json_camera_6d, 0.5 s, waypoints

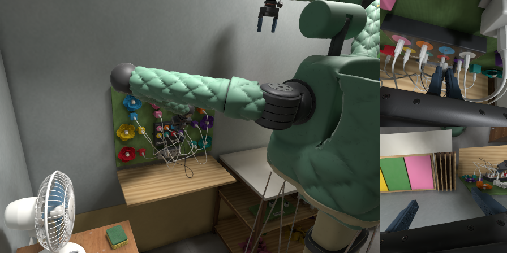R 444 -562 1474, -5 92 38, -83 17 -53, 110. L -80 11 1562, -29 50 82, 91 -11 39, 10. Base. Camera 906, 5 -92 -38
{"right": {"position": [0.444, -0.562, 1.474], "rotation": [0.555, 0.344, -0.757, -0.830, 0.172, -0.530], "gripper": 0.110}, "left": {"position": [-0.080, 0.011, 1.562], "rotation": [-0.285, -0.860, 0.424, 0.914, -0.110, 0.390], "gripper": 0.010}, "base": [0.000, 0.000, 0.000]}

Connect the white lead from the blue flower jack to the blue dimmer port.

{"right": {"position": [0.445, -0.562, 1.474], "rotation": [0.555, 0.345, -0.757, -0.830, 0.172, -0.531], "gripper": 0.110}, "left": {"position": [-0.082, 0.009, 1.566], "rotation": [-0.289, -0.859, 0.421, 0.912, -0.114, 0.393], "gripper": 0.000}, "base": [0.000, 0.000, 0.000]}
